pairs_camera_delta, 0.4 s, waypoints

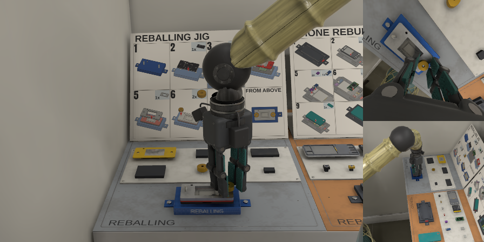R 92 119 870, 5 93 37, 89 -21 40, 28. Camera 487, -4 -93 -37

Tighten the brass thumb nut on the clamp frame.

position x=+0 y=+0 z=+0 rotation rx=+0.7 ry=+16.5 rz=+6.6 grip=-14
